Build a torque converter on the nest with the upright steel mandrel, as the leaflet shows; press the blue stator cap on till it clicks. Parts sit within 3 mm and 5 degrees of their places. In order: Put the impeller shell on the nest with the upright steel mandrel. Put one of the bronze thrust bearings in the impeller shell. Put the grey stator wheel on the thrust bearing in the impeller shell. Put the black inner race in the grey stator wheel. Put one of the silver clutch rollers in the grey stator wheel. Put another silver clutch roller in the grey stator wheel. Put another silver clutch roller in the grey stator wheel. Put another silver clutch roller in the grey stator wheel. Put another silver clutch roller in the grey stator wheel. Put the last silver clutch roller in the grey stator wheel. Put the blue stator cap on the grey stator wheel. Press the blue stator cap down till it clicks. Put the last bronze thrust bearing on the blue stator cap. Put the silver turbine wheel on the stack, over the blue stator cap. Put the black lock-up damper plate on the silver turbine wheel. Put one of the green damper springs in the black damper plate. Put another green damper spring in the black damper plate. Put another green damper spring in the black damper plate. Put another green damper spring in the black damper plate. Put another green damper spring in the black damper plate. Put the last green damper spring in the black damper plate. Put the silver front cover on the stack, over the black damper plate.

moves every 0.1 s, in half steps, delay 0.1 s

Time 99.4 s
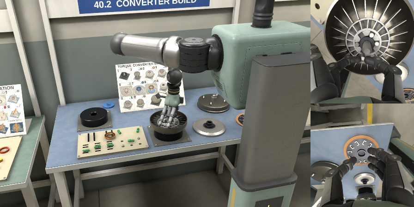C528 R655678589487599494521497402027t500477645i523522646m500521646r477522646e719575555 L521687554496600494546507589005t500514630i523397629m500491631r477396628e465581532

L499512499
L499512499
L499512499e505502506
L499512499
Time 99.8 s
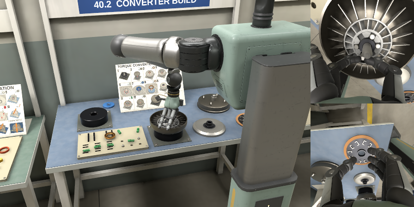C528 R655678589487599494521497402027t500477645i523522646m500521646r477522646e719575555 L521690554496600494546507589005t500514630i523397629m500491631r477396628e466582532

L499508499
hold
hold
L500498497t500488491m500519487
L500496497t500496497i500499499m500507496
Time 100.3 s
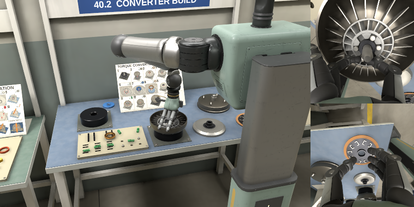C528 R655678589487599494521497402027t500477645i523522646m500521646r477522646e719575555 L521691554496600494546507589005t500514630i523397629m500491631r477396628e466582532

Lt500501500i500499500m500500501
L499492499m500499500
L499468499t500501500
L497442497t500502500i500501501m500498500
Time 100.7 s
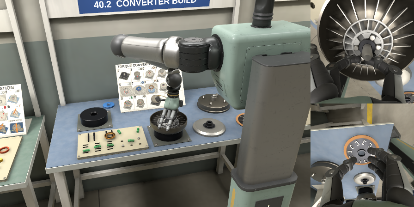C528 R655678589487599494521497402027t500477645i523522646m500521646r477522646e719575555 L521688554497600494546507589006t500514630i523398629m500490631r477396628e465581532

L476436489499498501500t500504500i500500501m500494500
L451444477496496501500t500507500m500492500r500501501
L426468467t500505499
L410490461497498500500
